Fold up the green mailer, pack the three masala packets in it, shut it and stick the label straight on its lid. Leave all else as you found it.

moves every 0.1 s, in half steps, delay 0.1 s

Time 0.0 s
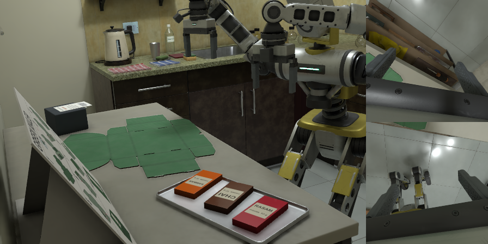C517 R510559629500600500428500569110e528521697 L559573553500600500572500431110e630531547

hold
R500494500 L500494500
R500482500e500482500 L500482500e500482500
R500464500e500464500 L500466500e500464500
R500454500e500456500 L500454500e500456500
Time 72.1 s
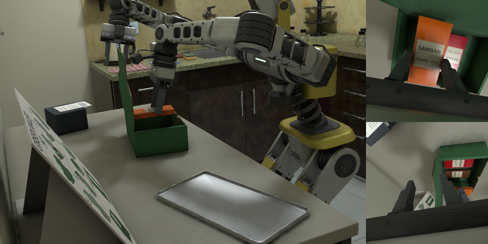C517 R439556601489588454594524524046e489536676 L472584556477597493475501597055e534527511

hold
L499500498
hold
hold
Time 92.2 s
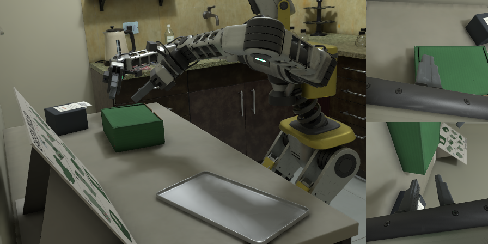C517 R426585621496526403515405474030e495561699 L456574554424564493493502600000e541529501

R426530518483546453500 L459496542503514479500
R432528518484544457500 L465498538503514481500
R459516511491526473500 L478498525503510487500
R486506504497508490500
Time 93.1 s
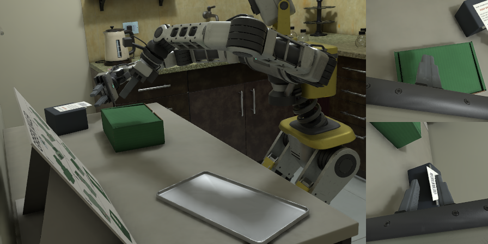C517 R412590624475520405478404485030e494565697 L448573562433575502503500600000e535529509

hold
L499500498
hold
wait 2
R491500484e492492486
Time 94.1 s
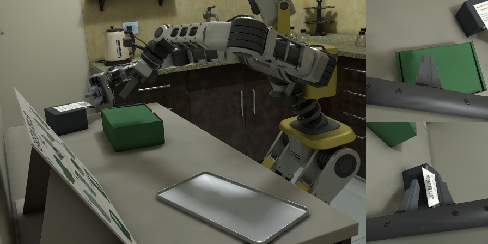C517 R408590619475520405479403485030e491564691 L448573562433574502503500600000e535529508

hold
R498500501
R498500501500500500470
hold
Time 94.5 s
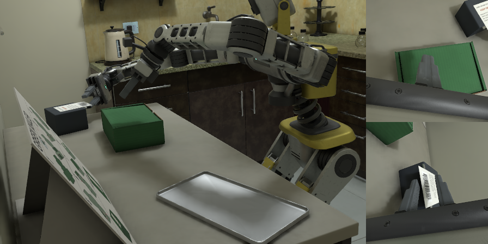C517 R406590618474520405478403485019e489565688 L448573562433574502503500600000e535529508

hold
hold
R502498501
R507484504
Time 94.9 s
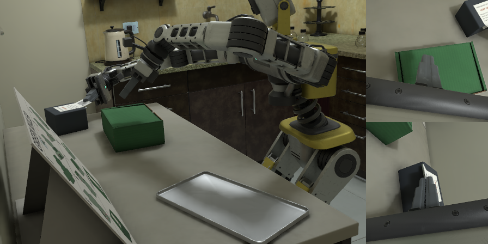C517 R406589618474520405479403485000e489565688 L448573562433574502503500600000e535529508

R517464510
R532440518500506500500
R548432518500510500500
R569448504500512500500
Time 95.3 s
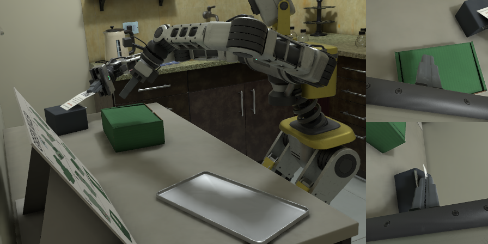C517 R413578621471520407478403486000e496558700 L448573562433575502503500600000e535529508

R588470487500512500500
R597490474500510500500
R597498468500510500500
R594502463500510500500
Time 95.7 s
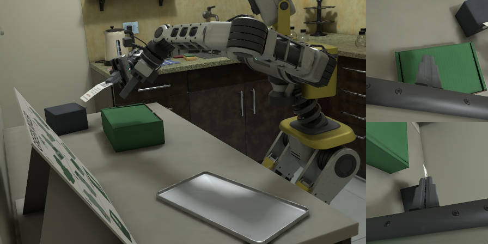C517 R433574616462520410477403488000e508555713 L448573562433575502503500600000e535529508

R590502457500510500500
R582504441499510498500
R570504428500510500500
R553504418500510500500
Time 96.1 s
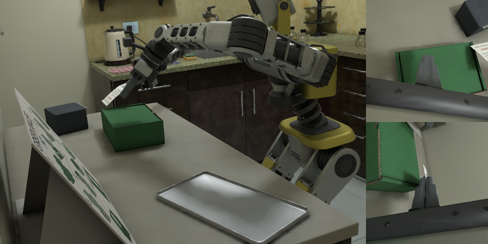C517 R449575606455520413476403490000e511551715 L448573562433574502503500600000e535529508

R541504413500508500500
R535506408
R533506415
R522502449
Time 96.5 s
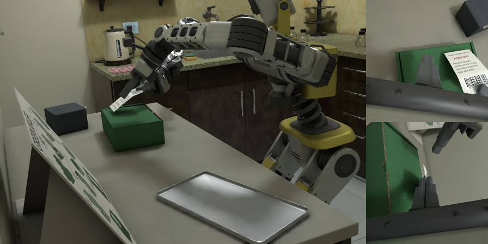C517 R459576585451520415476403491000e497539698 L448573562433575502503500600000e535529509

R508500483
R500500500500500500500
hold
L499500502
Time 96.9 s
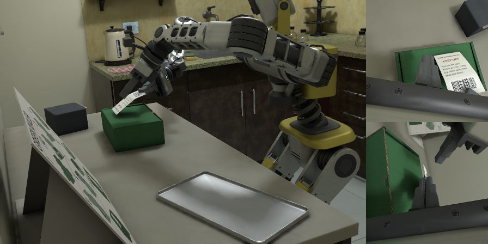C517 R460576582451520415475403491000e496539696 L448573562433574502503500600000e535529509

R500510500 L490506515
R500522500 L481512530e479498530
R500528500 L476514535500498500500
R500526500 L476512535
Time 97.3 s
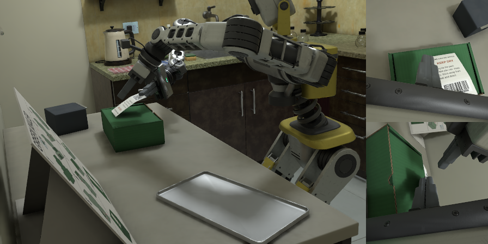C517 R460580582451520415475403491000e495542696 L445575567433575501502500600000e531529514

R500526500 L476514535
R498528501 L476512535
R500528500 L476512535
R500524500 L478518533
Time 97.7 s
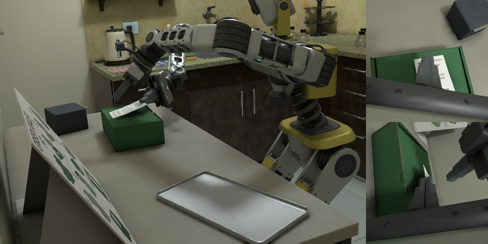C517 R460585582451520415476403491000e494546695 L440577574433575501502500600000e527531520

R500514500 L487540520
L495560505
R500502500 L499560498
L500546500
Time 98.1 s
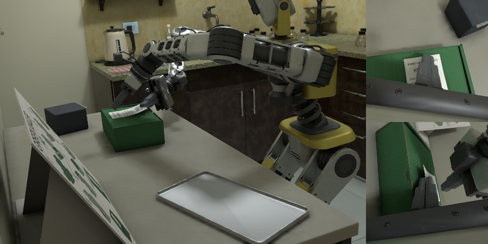C517 R460588582451520415476403491000e494549695 L438587577433575501502500600000e523535524

L500524500
hold
hold
R500500500500500500512
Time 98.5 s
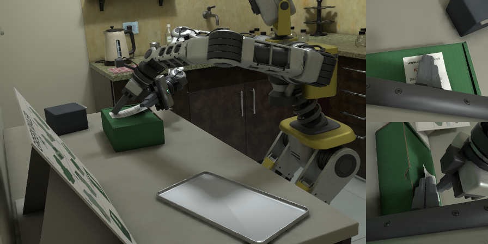C517 R460588582451520415476403491000e493549695 L438590577432573501502500600000e523537524

hold
R500498500
R498498501
R501496502
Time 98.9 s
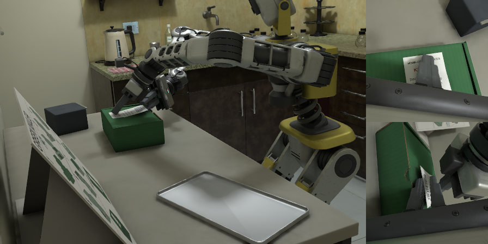C517 R461587582451520415476403491012e494548695 L438590577432573501502500600000e523537524

R513498511
R525500522
R530500525
R528498526 L500516500
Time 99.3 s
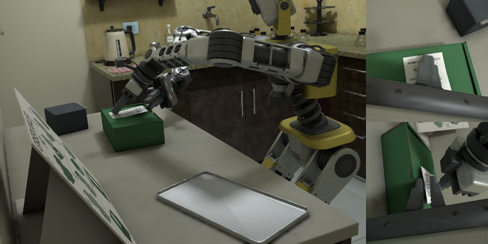C517 R465587586451520415476403491012e495548698 L438590577432573501502500600000e523537524

R508498537 L500500500
R487496545 L507486502
R487494528 L535482514e511474495
L561492521
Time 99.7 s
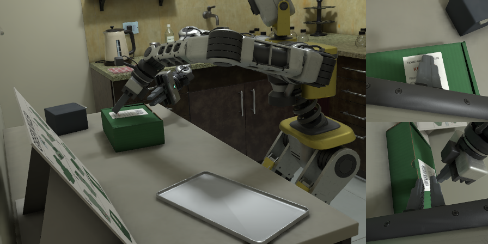C517 R465586594451520415476403491012e503550708 L441588579433574501502500600000e524535523

R500500500 L547518512
L516532504
L500524500
L498518501
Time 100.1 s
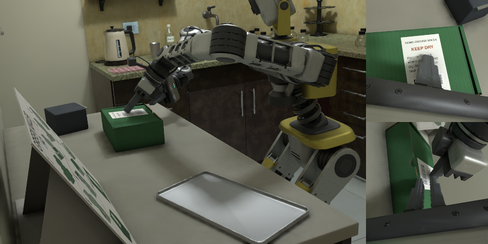C517 R466586594451520415476403491012e503550708 L447590580432573501502500600000e524534522

hold
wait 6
R497500503 L498516501
R487496522 L498500501
R481494538 L505486503
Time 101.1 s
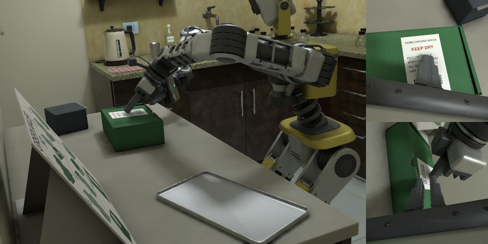C517 R464585596451520415476403491012e504550709 L447590580433574501502500600000e525534522

R487496530 L535482514
L560494521
L543518515e504490499
L516532504
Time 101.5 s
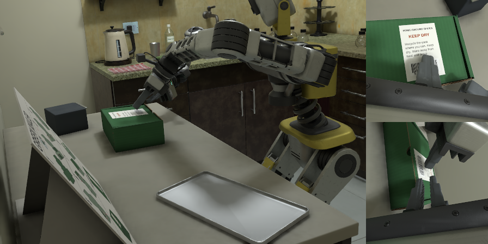C517 R463585600451520415476403491012e508551713 L456589583433574501502500600000e526531521

L502524501
hold
L500518500
hold
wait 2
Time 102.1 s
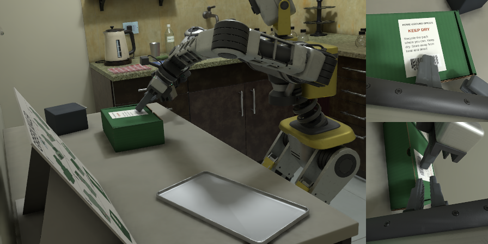C517 R463585600451520415476403491012e507551713 L456590584432573501502500600000e526532521

hold
hold
hold
hold
R498500501
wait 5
R496502499
hold
hold
hold
R494492516499502498540 L500486500
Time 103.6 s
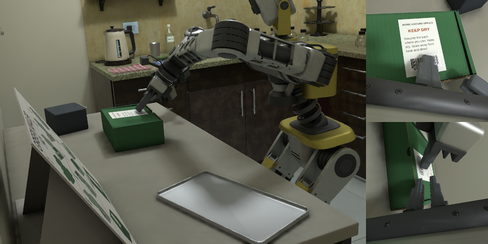C517 R463585600451520415476403491012e507551712 L456590584432573501502500600000e526532521

R488482532499500498540 L501454496499500496540
R487474537500500500537 L503430481500500500540
R489476536 L511436462500500500540
R487478537 L512448445500500500533
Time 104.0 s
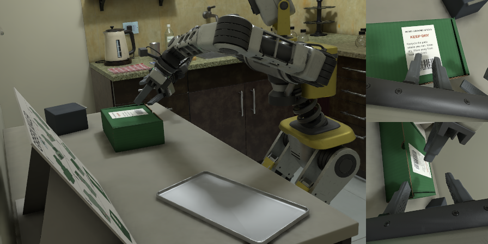C517 R461581605451520415475404492070e513551717 L456582582433574501502501600036e528528520

R487478537 L513456439
R487478537 L514460436e543486453
R488478534 L513462441
R493486520 L509476464
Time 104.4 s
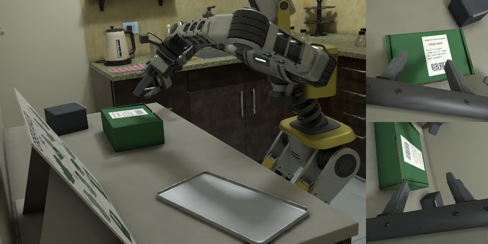C517 R458576614451520415475404492070e521549722 L460570567433574501502501600069e540524507

hold
L499502498
hold
hold
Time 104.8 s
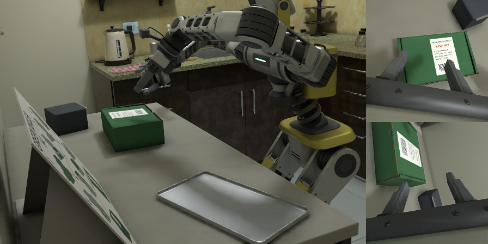C517 R457575616451520415475404492070e522549722 L460568564433574501502501600069e541524506

hold
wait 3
R501502502
hold
R500500500
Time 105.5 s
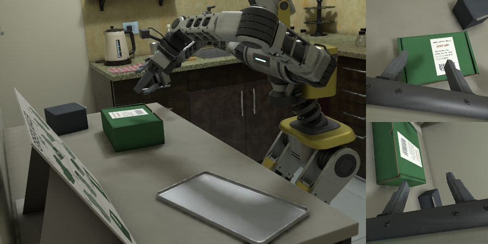C517 R457575616451520415475404492070e522549722 L460568564433574501502501600069e541524506

hold
hold
hold
hold
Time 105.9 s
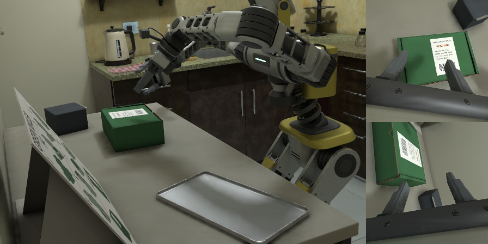C517 R457575616451520415475404492070e522549722 L460568564433574501502501600069e541524506

hold
hold
hold
hold
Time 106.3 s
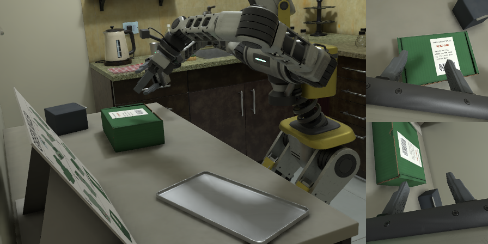C517 R457575616451520415475404492070e522549722 L460568564433574501502501600069e541524506

done
